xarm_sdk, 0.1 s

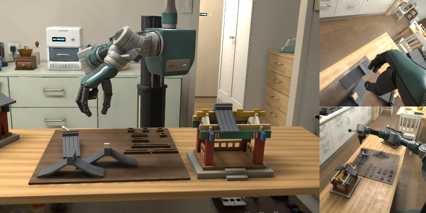R 549 -576 204, -2 0 -100, -9 -100 0, 30, tips 15 24 125, 24 69 125, 7 69 125, -10 40 66, -22 39 59. Base. Camera 1486 -949 480, -82 52 -25, 53 85 3
arm.set_servo_cartesian([548.9, -575.8, 204.3, 179.7, 0.9, -5.2])
arm.set_gripper_position(267)
arm.move_thumb(15.2, 24.1, 124.7)
arm.move_index(23.9, 69.2, 125.2)
arm.move_middle(6.6, 69.2, 125.4)
arm.move_ring(-9.9, 40.1, 66.2)
arm.move_little(-21.7, 39.1, 59.1)
base.move(0.0, 0.0, 0.0)

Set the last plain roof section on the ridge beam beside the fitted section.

arm.set_servo_cartesian([538.4, -608.7, 182.5, 179.7, 0.8, -15.0])
arm.set_gripper_position(268)
arm.move_thumb(15.4, 24.2, 124.7)
arm.move_index(23.9, 69.3, 125.2)
arm.move_middle(6.6, 69.3, 125.4)
arm.move_ring(-9.9, 40.2, 65.5)
arm.move_little(-21.4, 39.0, 59.2)
base.move(0.0, 0.1, 0.0)
